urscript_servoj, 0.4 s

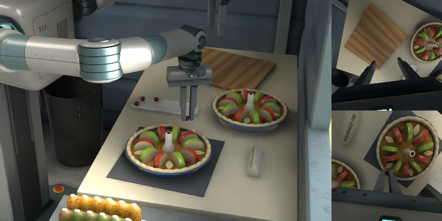R joints 101 12 -101 92 -79 81 -48, 593 26 98, -1 1 -100, -81 -58 0, 14. L joints 104 70 -84 107 -79 107 -98, 514 460 221, 0 0 -100, 69 -72 0, 80. Torso joints 632. Base. Camera 1140 -1304 958, -37 78 -51, 90 43 1
servoj([1.7647, 0.2111, -1.7582, 1.6036, -1.3796, 1.4133, -0.8326]) # right
rq_move(227) # right
servoj([1.8238, 1.2246, -1.4607, 1.8642, -1.3861, 1.8761, -1.7024]) # left
rq_move(96) # left
set_torso([0.632])
set_base([0.000, 0.000, 0.0000])

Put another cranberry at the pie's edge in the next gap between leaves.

servoj([1.7307, 0.2483, -1.7579, 1.4645, -1.4019, 1.4361, -1.1401]) # right
rq_move(230) # right
servoj([1.8238, 1.2254, -1.4606, 1.8644, -1.3859, 1.8762, -1.7029]) # left
set_base([0.000, 0.000, 0.0004])
